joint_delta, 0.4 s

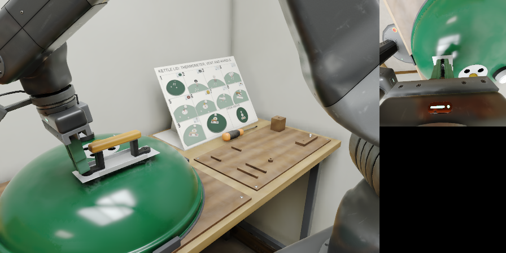R joints -53 41 82 -8 63 131, 433 348 157, 3 -16 -99, 96 27 -1, 7. Torso joints 439. Camera -78 359 410, 84 -40 -36, -44 -90 -2

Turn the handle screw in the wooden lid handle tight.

R526519454555555860510
